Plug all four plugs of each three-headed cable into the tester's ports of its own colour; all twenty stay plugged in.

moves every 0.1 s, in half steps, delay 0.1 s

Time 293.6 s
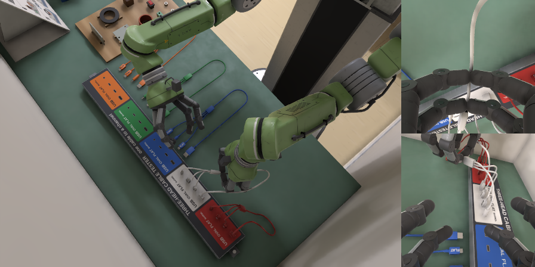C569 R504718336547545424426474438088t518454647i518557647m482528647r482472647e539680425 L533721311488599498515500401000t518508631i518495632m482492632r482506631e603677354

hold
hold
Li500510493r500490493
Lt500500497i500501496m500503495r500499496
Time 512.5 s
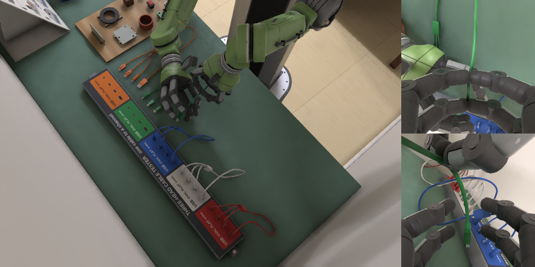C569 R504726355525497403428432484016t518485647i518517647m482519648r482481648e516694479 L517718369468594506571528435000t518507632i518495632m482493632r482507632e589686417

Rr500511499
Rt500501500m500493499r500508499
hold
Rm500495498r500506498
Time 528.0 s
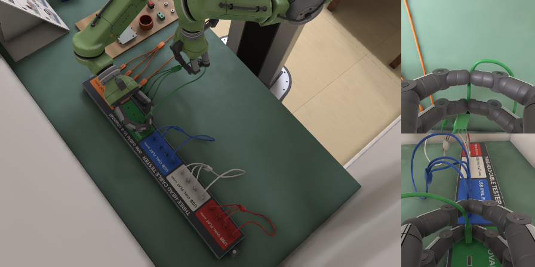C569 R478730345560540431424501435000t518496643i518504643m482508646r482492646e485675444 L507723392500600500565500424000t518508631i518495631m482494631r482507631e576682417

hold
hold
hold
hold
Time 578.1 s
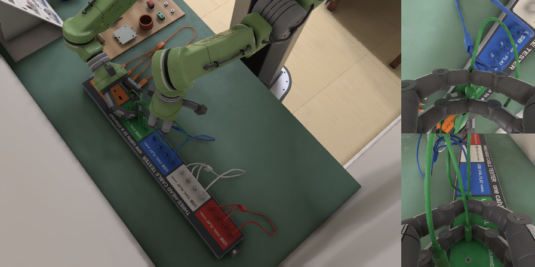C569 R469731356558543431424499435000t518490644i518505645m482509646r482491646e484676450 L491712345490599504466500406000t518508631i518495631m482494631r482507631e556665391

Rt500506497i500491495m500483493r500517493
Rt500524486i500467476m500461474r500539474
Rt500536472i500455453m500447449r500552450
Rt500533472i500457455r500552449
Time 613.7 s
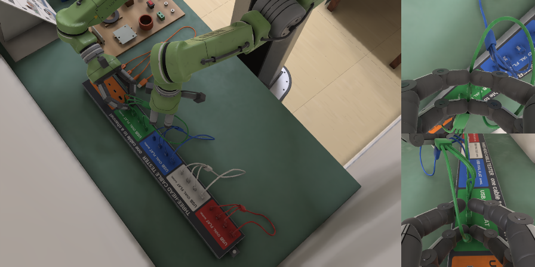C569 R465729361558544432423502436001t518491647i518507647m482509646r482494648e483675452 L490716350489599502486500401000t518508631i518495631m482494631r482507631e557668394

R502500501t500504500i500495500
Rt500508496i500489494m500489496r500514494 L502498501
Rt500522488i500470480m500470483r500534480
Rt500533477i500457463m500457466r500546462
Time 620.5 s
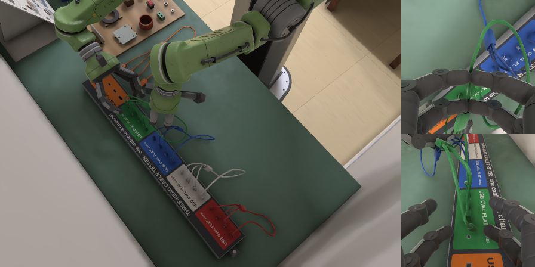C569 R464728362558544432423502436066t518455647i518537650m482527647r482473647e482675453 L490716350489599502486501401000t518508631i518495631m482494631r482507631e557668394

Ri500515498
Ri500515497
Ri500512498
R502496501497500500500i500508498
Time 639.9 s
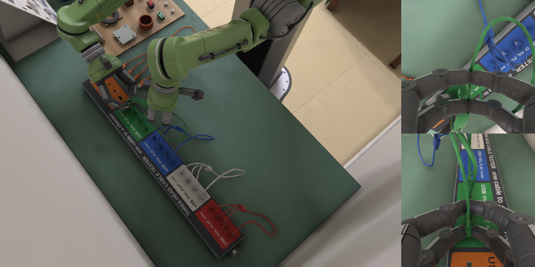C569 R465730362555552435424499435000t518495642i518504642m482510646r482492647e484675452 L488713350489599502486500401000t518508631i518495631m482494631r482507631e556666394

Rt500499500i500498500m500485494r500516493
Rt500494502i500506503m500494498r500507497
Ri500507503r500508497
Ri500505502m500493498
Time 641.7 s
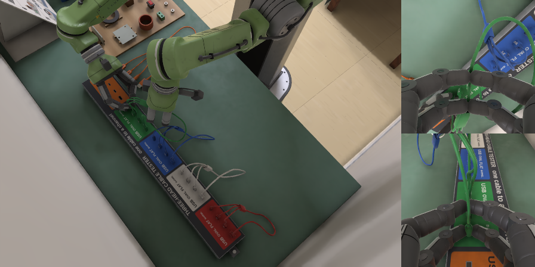C569 R465731362556552435424500435000t518492643i518505643m482510647r482491647e484675452 L488713350489599502486500401000t518508631i518495631m482494631r482507631e556666394

Rt500487503i500514504m500508500r500493500
Rt500467503i500519503m500509499r500490499
Rt500467502i500524504m500509498r500491498
Rt500474500i500524504m500511499r500491498
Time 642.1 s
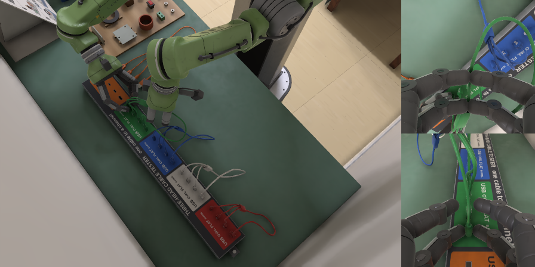C569 R465731361556552435424500435036t518469647i518521647m482516647r482486647e484675452 L488713350489599502486500401000t518508631i518495631m482494631r482507631e556666394

Rt500489499i500523502m500511501r500488499
Rt500497500i500520500m500510502r500484502
Ri500516498m500512503r500490503
Rt500501500i500514496m500512503r500498502
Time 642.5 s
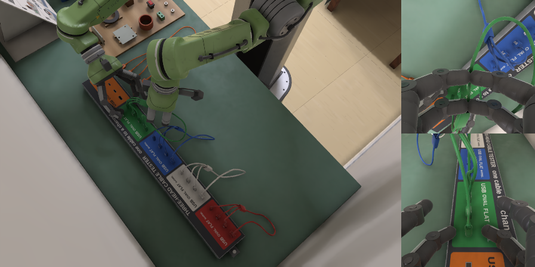C569 R465731361556552435424500435080t518452646i518548650m482526647r482472646e484675452 L488713350489599502486500401000t518508631i518495631m482494631r482507631e556666394

Ri500509497m500511502r500504501
Rt500501500i500505498m500506502
Rm500500501
Rm500494499
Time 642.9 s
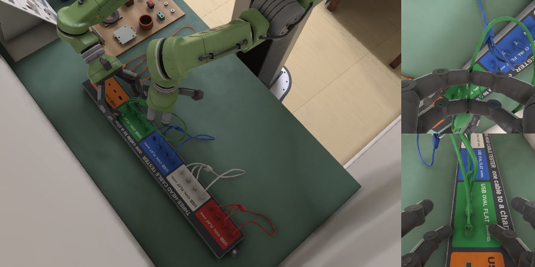C569 R465731361556552435424499435089t518453646i518558647m482533649r482473648e484675452 L488713350489599502486500401000t518508631i518495631m482494631r482507631e556666394

Rt500501500i500499500m500493499
R502500501r500502500
R495492511m500496499r500503500
R486484522m500497499r500504500 L503498502500498500500
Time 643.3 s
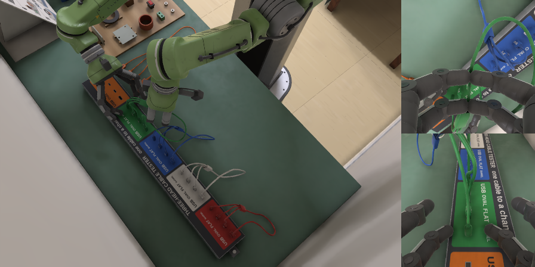C569 R464730362556552435424500435088t518454646i518558647m482527648r482474648e484675453 L488713350489599502486501401000t518508631i518495631m482494631r482507631e556666394

R478474531r500502500 L503500510500488500500
R474470536r500498499 L505502516500476500500
R474468543499500502500r500497499 L506504522500470500500
R481466546495500504500r500497499 L506506522500468500500
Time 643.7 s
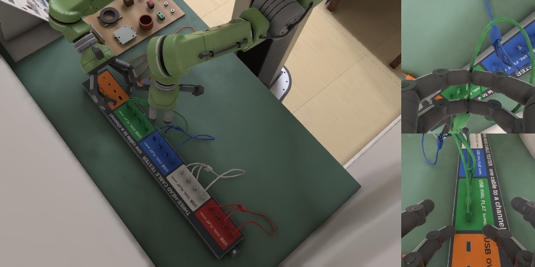C569 R458725369555552435424499435088t518454646i518558647m482525647r482474647e483674456 L489713352489599500500500400000t518508631i518495631m482494631r482507631e557668396

R497472548490500507500 L503506522500468500500
R513478544485500511500 L505506521500468500500
R523484539483500513500 L507510520500468500500
R527486534482500514500 L513516522500470500500
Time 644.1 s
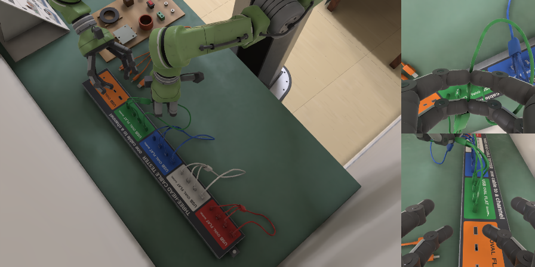C569 R459720378551550430424488436088t518454646i518558647m482525647r482473647e490676465 L489715357489599498523500403000t518508631i518495631m482494631r482507631e559671399

R529490531482500514500 L524526518
R528492530483500513500 L531528508500500500500
R520494520488500506500 L523522502500506500500
R510496507 L510508500
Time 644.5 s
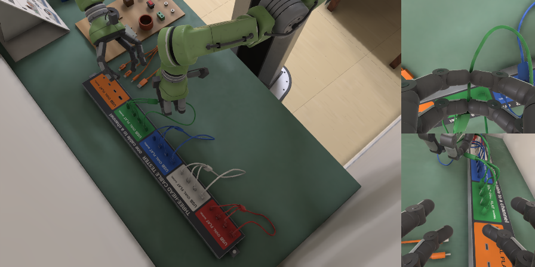C569 R464718384547546424426474438088t518454646i518558647m482525647r482473647e499679472 L494720359490599497528500404000t518508631i518495631m482494631r482507631e563675402

L503502500
hold
hold
hold
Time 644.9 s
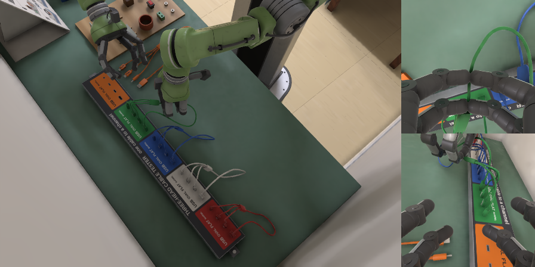C569 R464718384547545424426474438088t518454646i518558647m482525647r482473647e499680472 L494720359490599497528500404000t518508631i518495631m482494631r482507631e563676402

R503498502 L503498502
L503498502
hold
hold
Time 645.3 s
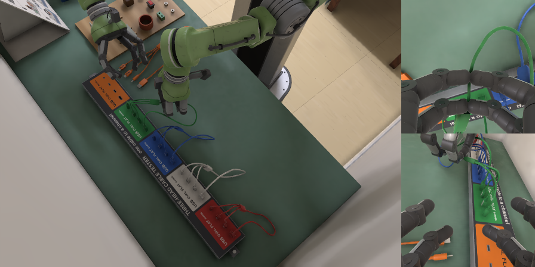C569 R464718384547545424426474438088t518454646i518558647m482525647r482473647e499680472 L494720359490599497527500404000t518508631i518495631m482494631r482507631e563676402

Li500522484
Lt500492493i500514489m500514489r500487490
Lt500505498i500496496m500497496r500503496
Lt500515499i500482499m500483499r500517499
Lt500518501i500478500m500480500r500520500
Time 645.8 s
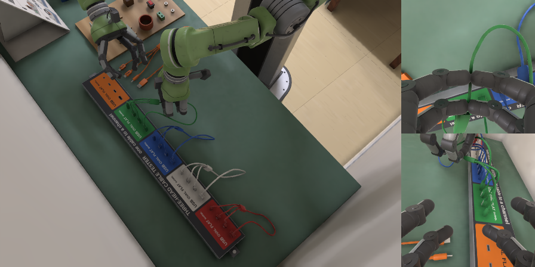C569 R464718384547545424426474438088t518454646i518558647m482525647r482473647e499680472 L494720359490599497527500404005t518513630i518492629m482490629r482510628e563676402

Lm500481502r500519502
Lt500506501i500491501m500491501r500508501
Lm500498500
Lt500499499
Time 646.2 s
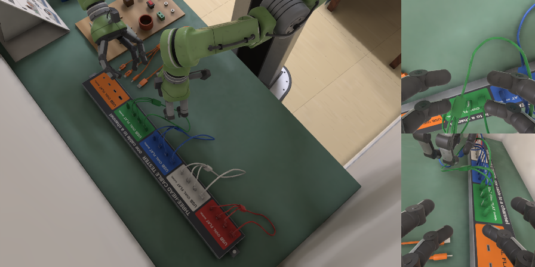C569 R464718384547545424426474438088t518454646i518558647m482525647r482473647e499680472 L494720359490599497527500404037t518527631i518474631m482473631r482527630e563676402

hold
L502496501
L503478502
L503458502
L502446501
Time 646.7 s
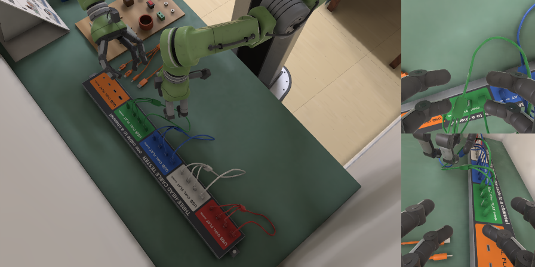C569 R464718384547545424426474438088t518454646i518558647m482525647r482473647e499680472 L494718359490599497528500404036t518526630i518474631m482474630r482526630e563674402

L502446501
L502464501
L503486500
hold
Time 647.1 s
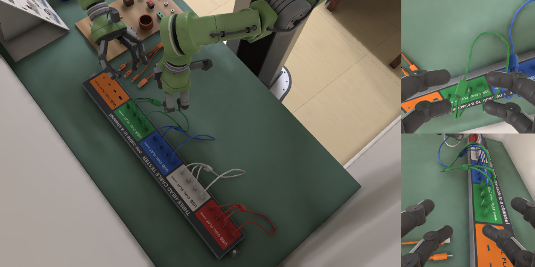C569 R464718384547545424426474438088t518454646i518558647m482525647r482473647e499680472 L494709359490599497527500404036t518526630i518474631m482474630r482526630e562671401

hold
hold
hold
hold
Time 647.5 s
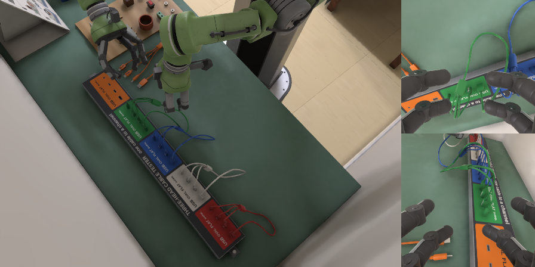C569 R464718384547545424426474438088t518454646i518558647m482525647r482473647e499680472 L494709359490599497528500404036t518526630i518474631m482474630r482526630e562671401

hold
hold
L502498501
hold
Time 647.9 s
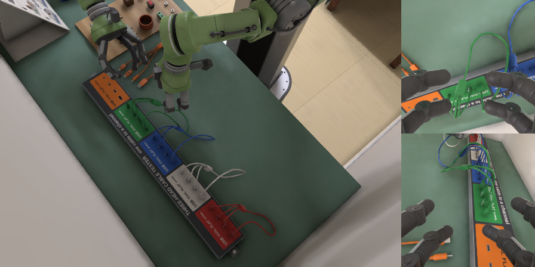C569 R464718384547545424426474438088t518454646i518558647m482525647r482473647e499680472 L494709359490599497527500404036t518526630i518474631m482474630r482526630e562671401

hold
L526510529502484497500
L547522557505470494500
L558528573504462491500
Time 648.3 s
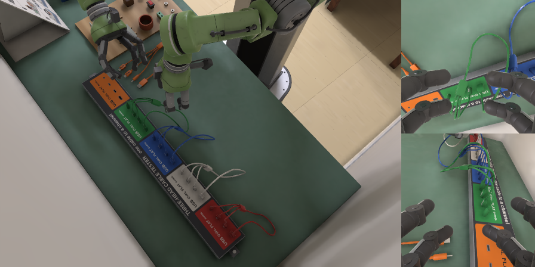C569 R464718384547545424426474438088t518454646i518558647m482525647r482473647e499680472 L497711363492600498534501406036t518526630i518474631m482474630r482526630e566673405

L557526574504462491500
L557526574504460491500
L555526567506464492500
L535518543505476494500
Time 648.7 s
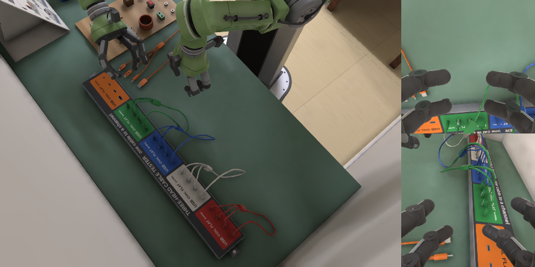C569 R464718384547545424426474438088t518454646i518558647m482525647r482473647e499680472 L509716378498600499558500419036t518526630i518474631m482474630r482526630e576678413

hold
hold
hold
R502498501
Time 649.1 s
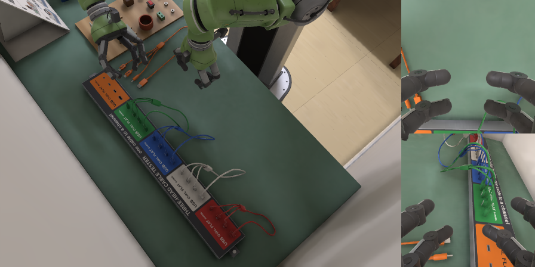C569 R464718384547545424426474438088t518454646i518558647m482525647r482473647e499680472 L511718381500600500564500423036t518526630i518474631m482474630r482526630e577678414

hold
hold
hold
hold
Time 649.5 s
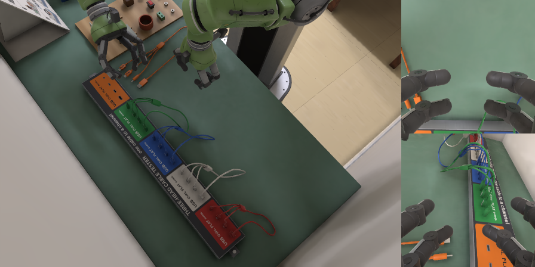C569 R464718384547545424426474438088t518454646i518558647m482525647r482473647e499680472 L511718381500600500564500423036t518526630i518474631m482474630r482526630e577678414

hold
hold
hold
hold
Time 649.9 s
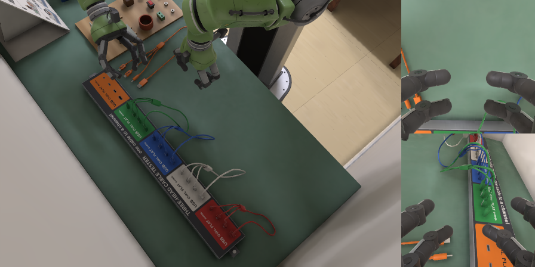C569 R464718384547545424426474438088t518454646i518558647m482525647r482473647e499680472 L511718381500600500564500423036t518526630i518474631m482474630r482526630e577678414

hold
hold
hold
hold
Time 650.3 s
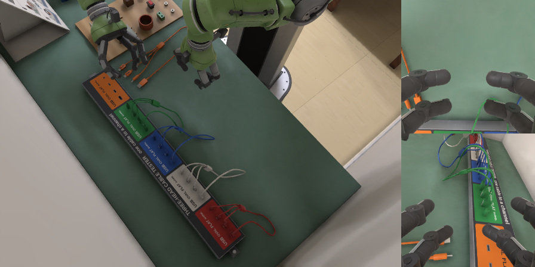C569 R464718384547545424426474438088t518454646i518558647m482525647r482473647e499680472 L511718381500600500564500423036t518526630i518474631m482474630r482526630e577678414

hold
hold
hold
hold
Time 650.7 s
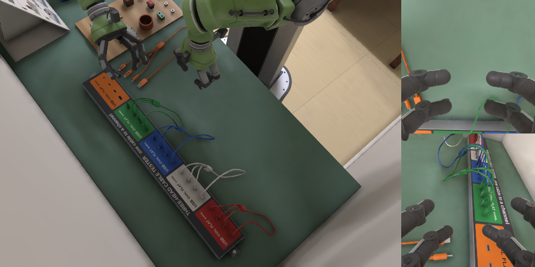C569 R464718384547545424426474438088t518454646i518558647m482525647r482473647e499680472 L511718381500600500564500423036t518526630i518474631m482474630r482526630e577678414

B499497500
B497487500
B494473500
B490459500
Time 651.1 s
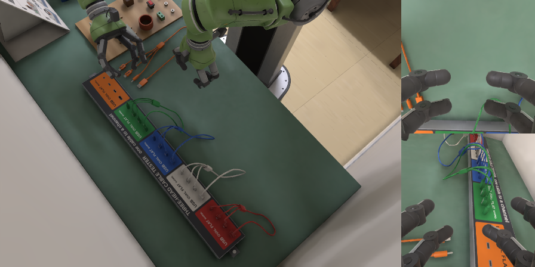C569 R462718386547546425426474438088t518454646i518558647m482525647r482473647e496680476 L509718384499600501564501423036t518526630i518474631m482474630r482526630e574678418

B488451500
B488448500
B489453500
L505500496 B491463500
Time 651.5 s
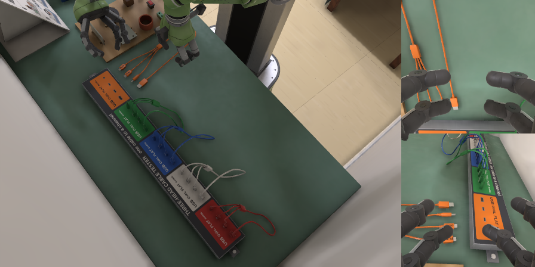C569 R447718405547545424425474439088t518454646i518558647m482525647r482473647e483680492 L494717402500600500564500423036t518526630i518474631m482474630r482526630e561678434

B495478500
hold
hold
hold
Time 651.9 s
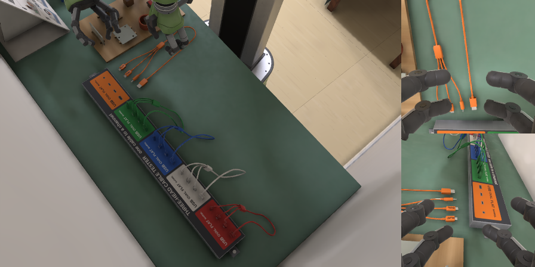C569 R444718408547545424426474438088t518454646i518558647m482525647r482473647e479680496 L491718405500600500564500423036t518526630i518474631m482474630r482526630e557678438

hold
hold
hold
hold
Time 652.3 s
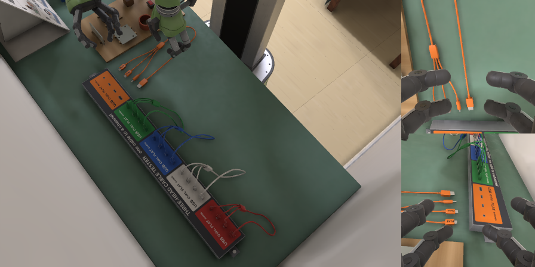C569 R444718408547545424426474438088t518454646i518558647m482525647r482473647e479680496 L491718405500600500564500423036t518526630i518474631m482474630r482526630e557678438

hold
hold
L502538501500494500500t500499500i500502500m500501500r500499500
L500576507500486500500t500496500i500505500m500505500r500495500
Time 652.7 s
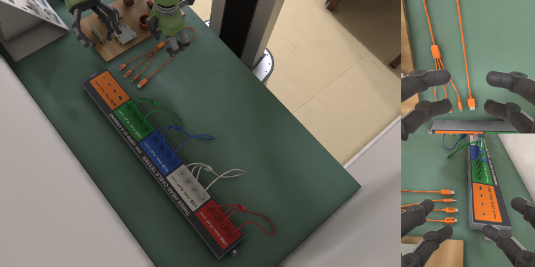C569 R444718408547545424426474438088t518454646i518558647m482525647r482473647e479680496 L491720405500600500565500424035t518525630i518474631m482474630r482526630e557680439

L497594510500484500500i500505500
L496586509499486502500t500496500i500505500m500505500r500495500
L498570506499490502500r500496500
L502556504500492503500t500498500m500502500
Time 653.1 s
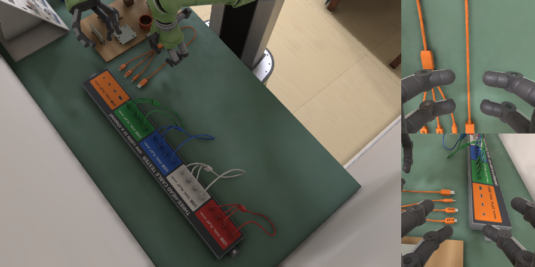C569 R444718408547545424426474438088t518454646i518558647m482525647r482473647e479680496 L490738407501600500572500431025t518521630i518480631m482480630r482521630e559688440

L503542502t500501500i500503499m500502500
L502532501t500496498i500509496m500509497r500492497
L502518501t500500499i500502499m500502499r500498499
L502506501t500499501i500498501m500499501r500501501
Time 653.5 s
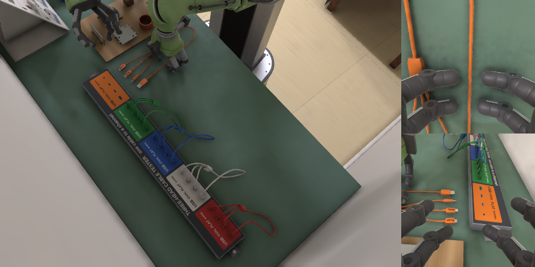C569 R444718408547545424426474438088t518454646i518558647m482525647r482473647e479680496 L490745407500600501573501432017t518519629i518486629m482485629r482515629e560690440

Lr500504502
hold
Rt500503500i500498500m500505499r500497500 Lt500497500i500503500m500503500r500497500
Rt500509500i500492500 Lt500494500i500505500m500505500r500495500
